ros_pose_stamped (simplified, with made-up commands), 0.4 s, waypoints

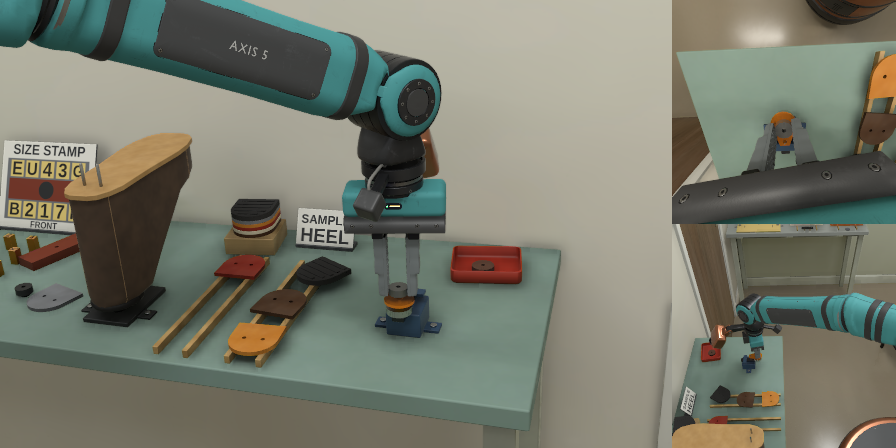R 421 -563 79, 0 0 -100, 16 99 0, 21. Camera -441 -499 534, 92 0 -40, -3 -100 -7
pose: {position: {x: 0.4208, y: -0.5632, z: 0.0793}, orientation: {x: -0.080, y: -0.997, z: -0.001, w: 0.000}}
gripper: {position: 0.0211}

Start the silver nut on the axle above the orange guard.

pose: {position: {x: 0.4211, y: -0.5626, z: 0.0779}, orientation: {x: -0.560, y: -0.829, z: -0.001, w: 0.001}}
gripper: {position: 0.0004}
